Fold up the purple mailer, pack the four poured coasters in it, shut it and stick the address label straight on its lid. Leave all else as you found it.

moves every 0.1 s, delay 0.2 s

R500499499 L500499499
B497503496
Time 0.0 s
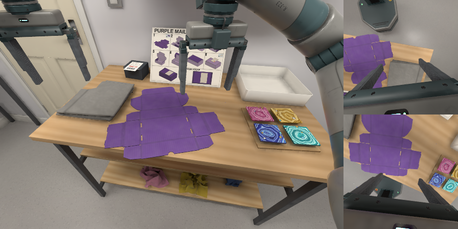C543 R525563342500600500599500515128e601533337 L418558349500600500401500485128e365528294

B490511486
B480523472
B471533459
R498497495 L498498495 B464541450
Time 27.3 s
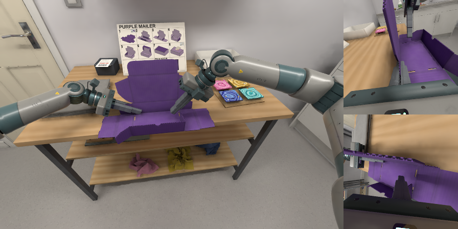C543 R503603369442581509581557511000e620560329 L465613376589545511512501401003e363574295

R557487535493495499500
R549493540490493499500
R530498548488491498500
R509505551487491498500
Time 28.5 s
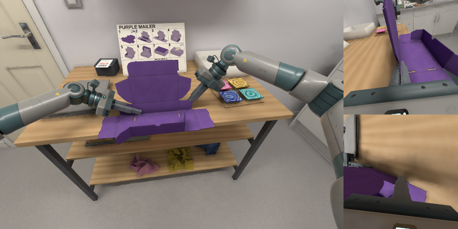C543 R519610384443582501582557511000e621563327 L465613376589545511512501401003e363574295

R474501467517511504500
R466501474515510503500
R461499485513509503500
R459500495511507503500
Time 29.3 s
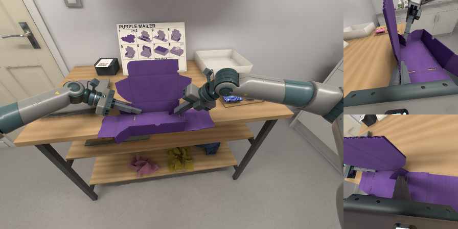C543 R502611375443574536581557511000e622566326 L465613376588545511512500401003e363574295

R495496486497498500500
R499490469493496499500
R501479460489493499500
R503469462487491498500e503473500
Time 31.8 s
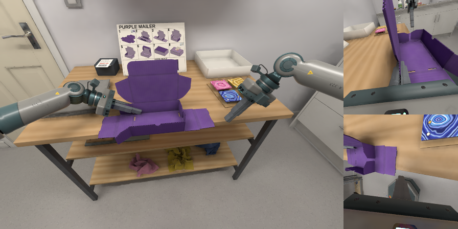C543 R557609358450586497586550505000e649559298 L465613376588545511512500401003e363574295

hold
hold
hold
hold
R500520500500501500540
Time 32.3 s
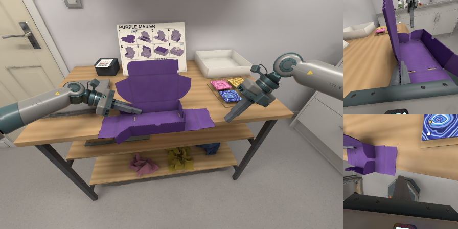C543 R557609357450587497586550505000e649559298 L465613376588545511512500401003e363574295

R499539500500501500540
R494548498500500500540
R487540497500500500516e495510507
R482516497e493504510 Le501499501
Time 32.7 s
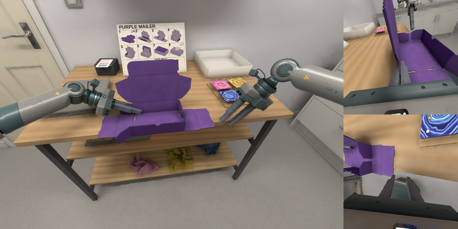C543 R557617358450586497586550504052e649562298 L465613376588545511512500401003e363574295

R481491497501500499500
R483470497501500497500
R482459498501500495500
R478455500501498492500
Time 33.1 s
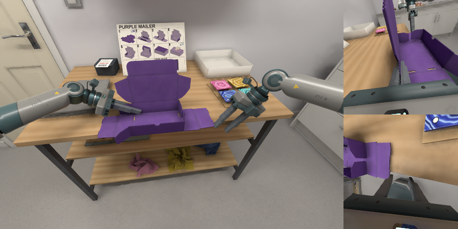C543 R553619357451587498587549504054e647562300 L464613377588545511512501401003e363573295

R476456504501497489500
R474458508501495486500
R473460511501494485500e457473548
R471463513502494483500e450469550
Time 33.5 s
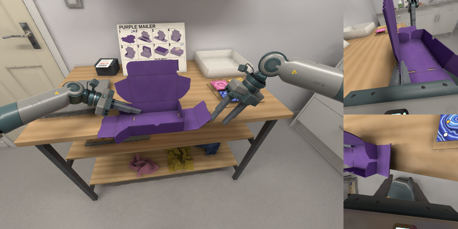C543 R547606358460591497591540507056e641557309 L464613377588546511512500401003e363573295

R468466514502496482500
R465469514503498481500
R463472513503499480500
R461476511503500480500
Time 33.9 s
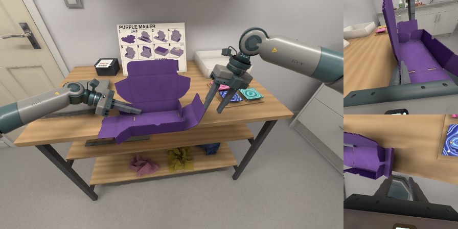C543 R538596362477597497596524512056e626548324 L464613377588545512513500401003e363573295

R461480510503500481500
R463486508502501486500
R466492506502501491500
R470497505
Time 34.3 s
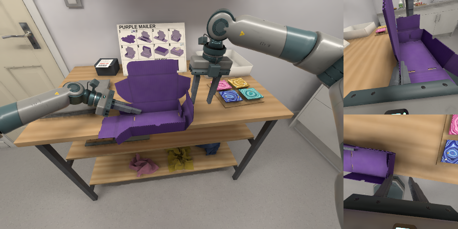C543 R526590365496600499599504513056e606539335 L465613377588545512513500401003e363573295

R472500504
R473503504e475497509
R474506503
R476509502
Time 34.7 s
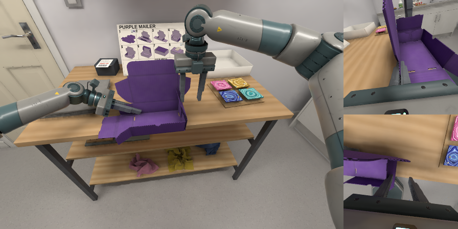C543 R517590367500600500599500513056e596537339 L465613377588546512513501401003e363573295

R478512501
R481517499
R485521499
R491524499
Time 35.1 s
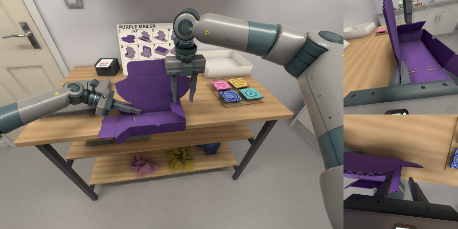C543 R510593367501600500599499513056e590537342 L465613377588545512513501401003e363573295

R496525499
R502526499
R506526500
R510526501
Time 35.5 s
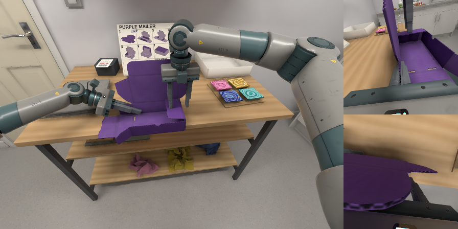C543 R508600367500600500599500512056e589541343 L465613376588545511513500401003e363573295

R511524501
R509518501
hold
hold
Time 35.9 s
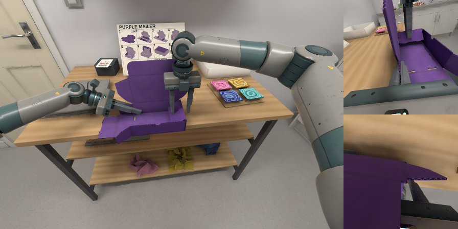C543 R510608368500600500599500512056e591546342 L465613376588546512513501401003e363573295

hold
hold
hold
hold
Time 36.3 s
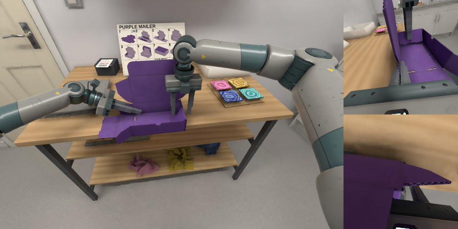C543 R511609368500600500599500512056e592547342 L465613376588546511513501401003e363573295

R501499499500500500460
R501499499500500500460
R501499499500500500460
R504499500500500499480
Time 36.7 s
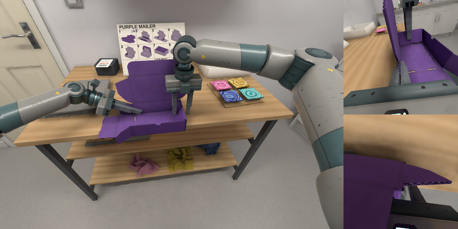C543 R510609368499600500599501513020e592547342 L466613376589545511513500401003e363573295

hold
hold
hold
hold
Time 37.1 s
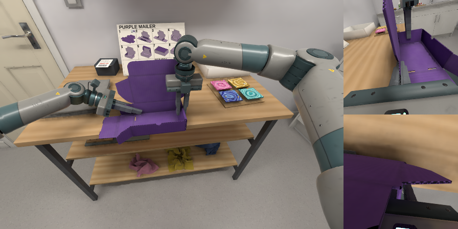C543 R511609368498600500599502513015e593547342 L465613376589545511513500401003e363573295

hold
hold
hold
hold
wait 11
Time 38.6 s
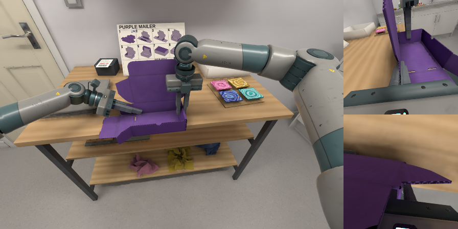C543 R511609368498600500599502513015e593547342 L466613376588545511513500401003e363573295

hold
hold
hold
hold
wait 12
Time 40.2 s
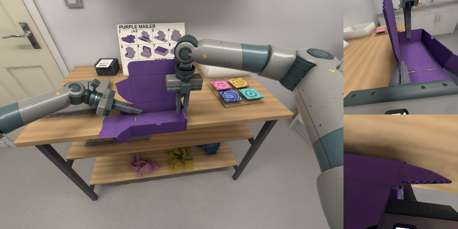C543 R511609368498600500599502513015e593547342 L466613376588545511513500401003e363573295

hold
hold
hold
hold
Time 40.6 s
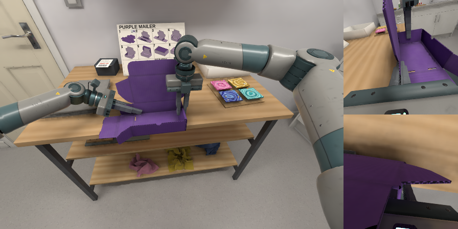C543 R511609368498600500599502513014e593547342 L465613376588545511513500401003e363573295

hold
hold
hold
hold
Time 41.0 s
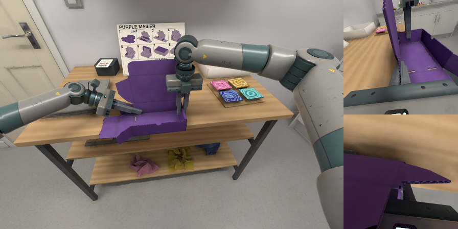C543 R511609368499600500599501513010e592547342 L465613376588546511513500401003e363573296

hold
hold
R499500499
hold
hold
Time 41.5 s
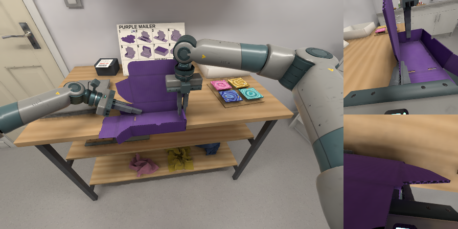C543 R511609368500600500599500513008e592546342 L465613376588546511513500401003e363573295

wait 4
L499503499500500500514
hold
hold
hold
L491495498
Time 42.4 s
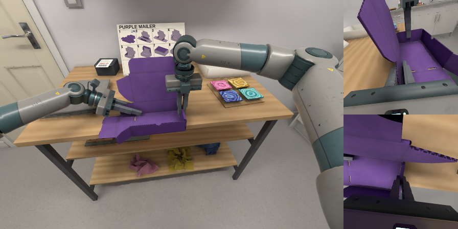C543 R511609368500600500599500513008e592546342 L465613376588545511513500401017e363573295

L473482495
L456468493
L444456492
L448455486503501501500
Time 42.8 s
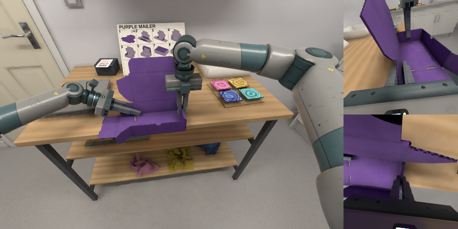C543 R511609368500600500599500513008e592546342 L461611375588545511513500401017e360571292

L459459479508502504500
L477467471514503507500
L495475466519504509500
L512483467521504510500e482482474
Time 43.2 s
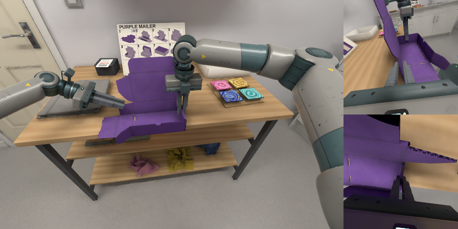C543 R511609368500600500599500513008e592546342 L446599372588547513512505401017e352565283

L526488472523505511500
L536492478523505512500
L543495484524505512500
L546496487524505512500
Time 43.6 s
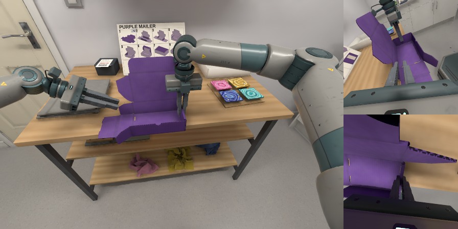C543 R511608368500600500599500513008e592546342 L449593363583552521506528404017e348559277

L548496488524505511500
L549495489524505511500
L550496489524505511500
L551496489524505511500
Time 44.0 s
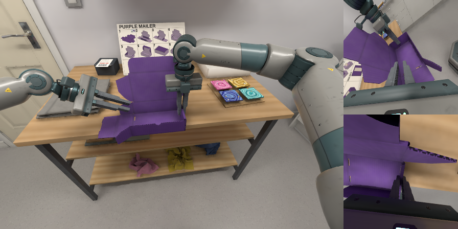C543 R511608368500600500599500513008e592546342 L462592359577556530497551414017e350554280

L552496489525505511500
L556496492524505511500
L563497496524505511500e539506547
L570498501523504510500e550514555
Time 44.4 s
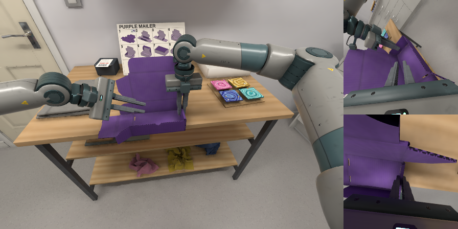C543 R511608368500600500599500513008e592546342 L478592356572556541485570430017e356550289

L574500505521504509500
L572502508518503507500
L565504511515502505500
L549510510511501504500
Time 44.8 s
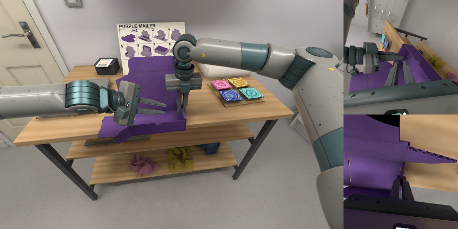C543 R511608368500600500599500513008e592546342 L498592356568553550473582449017e372553306

L530516507e529522519
L514516504e515516509
L505512501
hold
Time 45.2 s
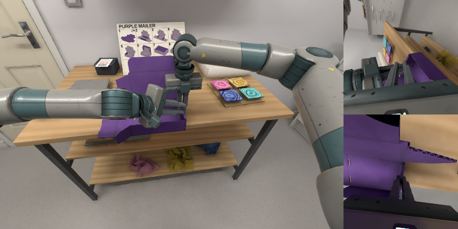C543 R511609368500600500599500513008e592546342 L513596359567550555469586459017e384560314

hold
hold
L502507500
hold
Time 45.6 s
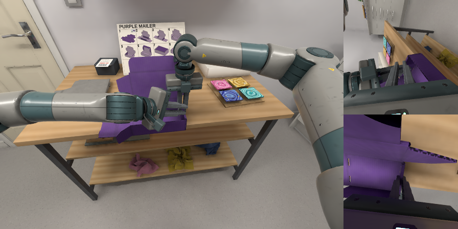C543 R511608368500600500599500513008e592546342 L513595359567549556470587460015e384560314

R499500498500500500506
hold
L502510500
L502516500
L502521500
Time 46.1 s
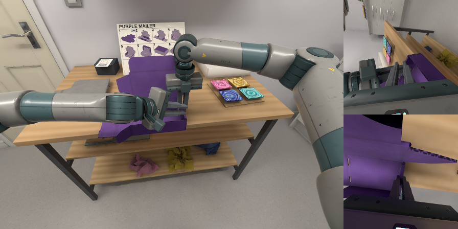C543 R511608368500600500599500513008e592546342 L513595359567549556470587460015e384561314

L501527500
L501528501
L502527501
hold
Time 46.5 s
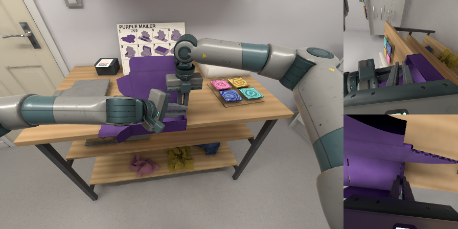C543 R511608369500600501599500513009e593546343 L513597359568547556471588462011e383564314

L502526502
hold
hold
hold
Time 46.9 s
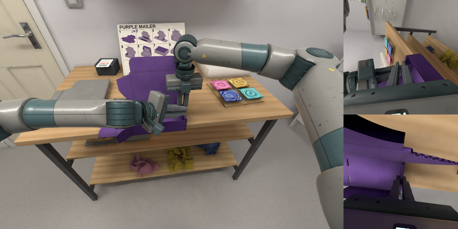C543 R511608369500600501599500513009e592547343 L513597360569545557472589463010e383566314

hold
hold
hold
hold
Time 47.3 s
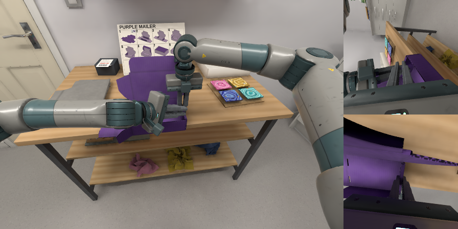C543 R511608369500600500599500513009e592547343 L513597360569545557472589463011e383566314

hold
hold
hold
hold
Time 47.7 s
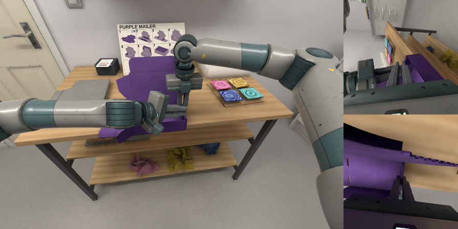C543 R511608369500600500599500513009e592547343 L513597360569545557472589463011e383566314

hold
hold
hold
hold
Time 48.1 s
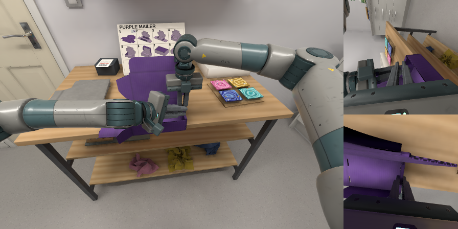C543 R511608369500600500599500513009e592547343 L513597360569545557472589463011e383566314

hold
hold
hold
hold
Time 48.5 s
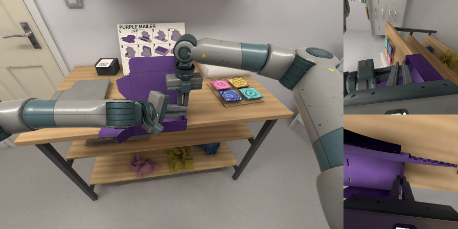C543 R511608369500600500599500513009e592547343 L513597360569545557472589463011e383566314

hold
hold
hold
hold
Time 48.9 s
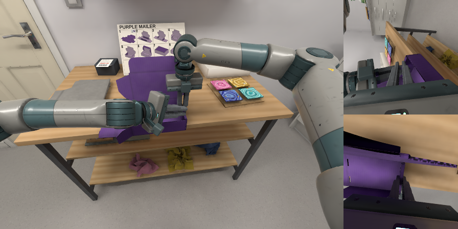C543 R511608369500600500599500513009e592547343 L513597360569545557472589463011e383566314

hold
hold
R499501500500501500490 L502510502496500504489
L500497502
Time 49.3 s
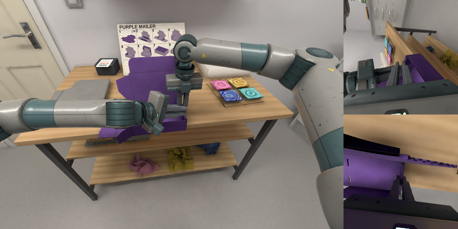C543 R511608369500600500599500513009e592547343 L513597360569545557472589463011e383566314

L494479500e496466500
L483469495498500503500
R499500498 L463471492499504505500
L445482493499508508500
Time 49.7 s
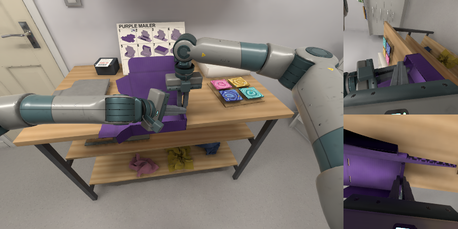C543 R511609368500600499599500513008e591546342 L511595358567549555470586460000e382560312

L435494500499512511500
L432501505499515513500e459437456
L434503509499515513500
L438503511499515513500
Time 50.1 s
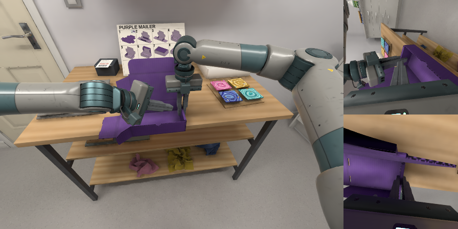C543 R511609368500600500599500513008e592547342 L494592358567557547457582463000e368545302

L440503512499514512500e478482472
L437504512499515513500e478508477
L432506511499517514500e480519481
L428507510499519515500e483519484
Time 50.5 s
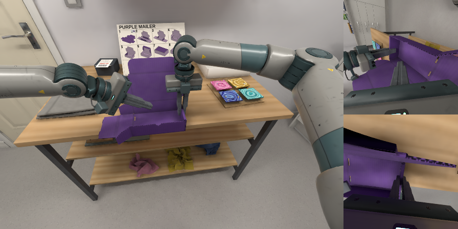C543 R511609368500600500599500513008e592547342 L475593362565566537441575470000e360534291

L428507511499520515500
L431507517497520515500
L439507525495519513500
R500500500500500500500 L457507539492517509500
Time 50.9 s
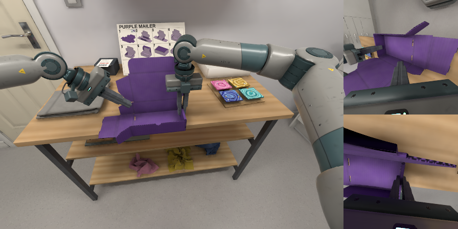C543 R511609368500600500599500513008e592546342 L453595366560576524425564482000e356539287

L477510546490514504500
L497523538491510501500
L511537521e529521532
R501500499 L515541499500500501500
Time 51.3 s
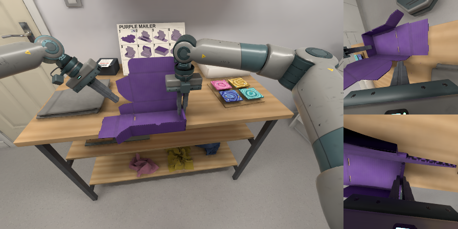C543 R511609368500600499599500513008e592546342 L442598379558581507419558489000e365543298

L514534482506496502500
L511521471511492502500
L512510465515489502500
L517504465518487503500
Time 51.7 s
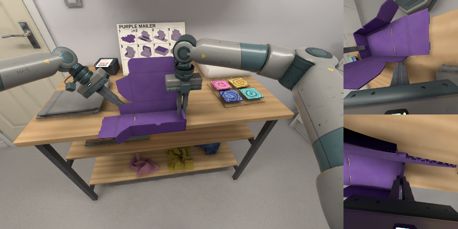C543 R511609367500600500599500513008e592546342 L446609377556582510419557490000e364547297

L525500467519487502500
L534499474518488502500
L541498483516490501500e505486504
L544498495513492500500e516492518
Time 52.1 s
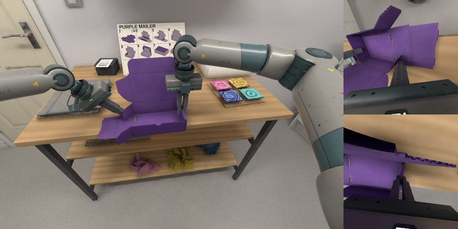C543 R511609367500600499599500514008e592547342 L451611368550580534418556489000e356542288

L543499506511494500500
L535501515509495500500
L527502519507496500500
L517501516505497500500
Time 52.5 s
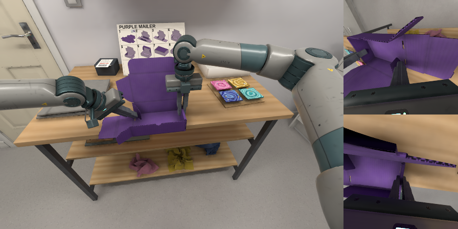C543 R511609368500600499599500513008e592547342 L464611368546575547418557490000e361541294

L509500506502498500500
L508496487498501499500
L509491468493505499500
L509480458489508499500e496475491
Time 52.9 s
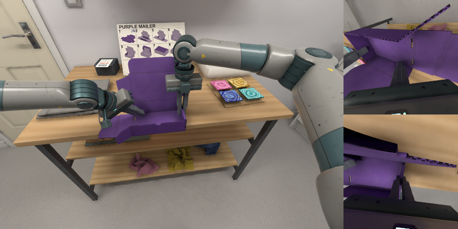C543 R511609368500600499599500513008e592546342 L468611371545573551419557489000e364542297

L504470456486510499500e494467486
L487466461486510498500
L469467465486510498500
L452474468487509498500
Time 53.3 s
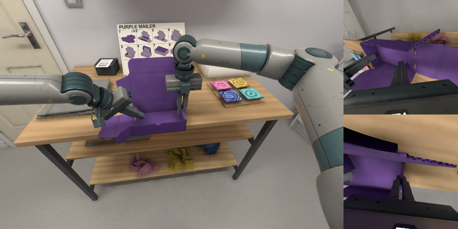C543 R511609368500600500599500513008e592546342 L469604359550578538418557490000e362535293

L443480468489508498500
L445487461491507498500e465511451
L454491453493505498500e467509449
L473495442
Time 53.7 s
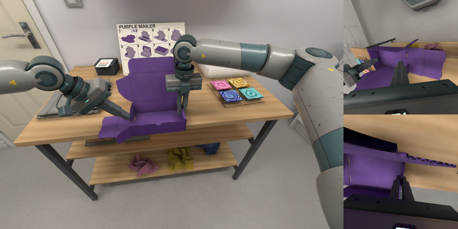C543 R511609368500600500599500513008e592546342 L454598349554581524419557489000e352535280

L492499437499501500500
L508507440501500501500
L518515452503499501500
L525526475503498501500
